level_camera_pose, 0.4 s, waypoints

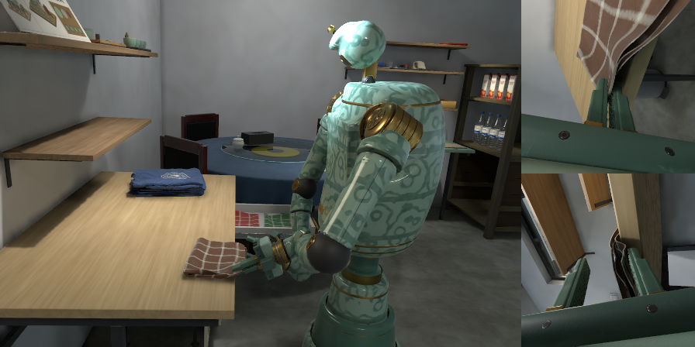R -18 592 1238, -94 -35 -1, -35 94 -2, 48. L -39 572 1037, -90 44 -2, 44 90 2, 4. Base. Camera 1397, 1 26 97, 100 -5 0
R496648559406465499465594498048 L490643509410544498544590502004 B500500500

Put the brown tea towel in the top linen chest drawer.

R496646560406465499465594498044 L490643509410544498544590502001
